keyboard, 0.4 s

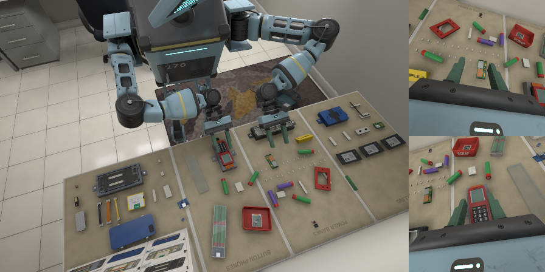R 56 803 435, 26 57 -78, -95 0 -32, 45. L 276 779 441, 25 58 -78, -95 0 -30, 50. Camera 869, -3 85 52, 100 3 0

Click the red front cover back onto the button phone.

R> a10 r39 w32 z35
